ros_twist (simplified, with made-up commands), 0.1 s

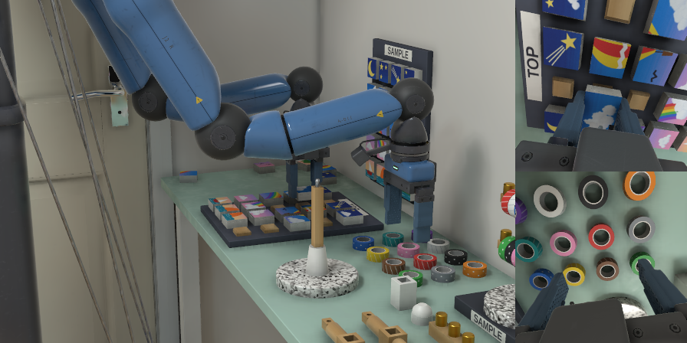R 549 -362 77, 0 0 -100, 0 -100 0, 94. L 493 -19 54, 0 0 -100, -100 3 0, 41. Base. Camera -149 -1628 568, 31 91 -26, 95 -32 -1

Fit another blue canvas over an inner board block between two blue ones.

right_twist: {linear: {x: 0.000, y: 0.000, z: 0.000}, angular: {x: 0.00, y: 0.00, z: 0.00}}
right_gripper: {position: 0.094}
left_twist: {linear: {x: 0.000, y: 0.002, z: -0.049}, angular: {x: 0.00, y: 0.00, z: 0.00}}
left_gripper: {position: 0.031}
cmd_vel: {linear: {x: 0.000, y: 0.000}, angular: {z: 0.00}}
